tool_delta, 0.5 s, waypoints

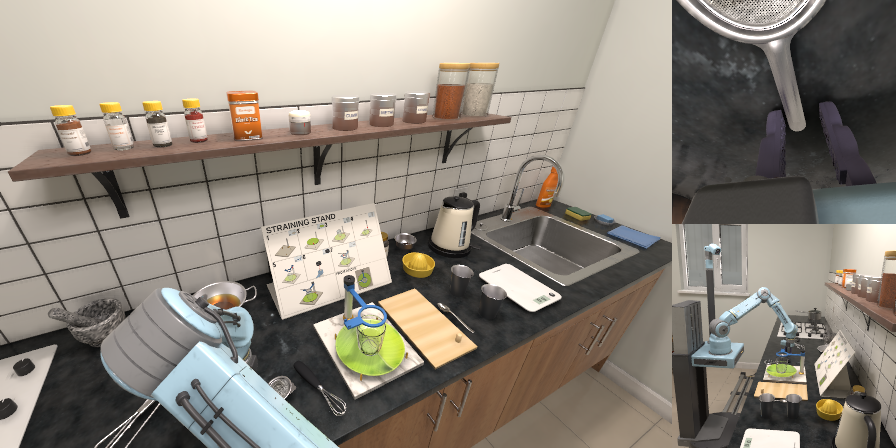R -233 712 478, 0 100 0, -7 0 -100, 28. Base. Camera 731, 0 48 88, 100 0 0

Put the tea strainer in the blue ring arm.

R500501501500501500472 B500500500
